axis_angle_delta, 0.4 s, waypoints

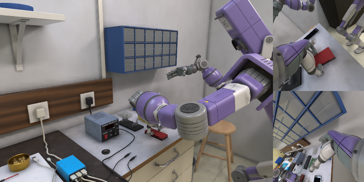R 592 -75 986, -10 95 -29, 99 7 -11, 96, tips 15 -12 123, 21 106 124, 4 106 125, -13 107 122. L 443 320 755, 0 0 -100, -1 100 0, 27, tips 16 -18 107, 16 -76 108, 6 -45 63, -10 -43 56. Camera -75 975 1180, 68 -69 -24, -71 -70 -1

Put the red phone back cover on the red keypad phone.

right position: 0.0 0.0 0.0
left position: 0.0 0.0 -0.1; rotation: 0.73 0.61 -0.33 0.1; gripper: 3.1; thumb: 0.0 0.2 0.1; index: 0.0 -0.3 0.1; ring: 0.0 0.0 0.0
